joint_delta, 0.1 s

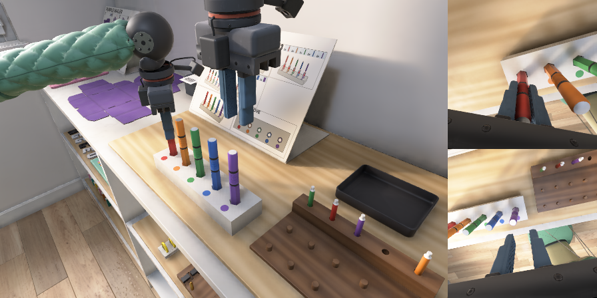R joints 113 19 -85 110 -66 94 -76, 567 119 250, 0 0 -100, -18 -98 0, 24. L joints 94 69 -80 124 98 -101 16, 614 358 116, 1 1 -100, -64 -77 -1, 17. Torso joints 481. Camera 277 -103 435, 62 55 -56, 63 -78 -6

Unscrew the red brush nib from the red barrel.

R496500496505495495502500 L492503500501499508768494 T508
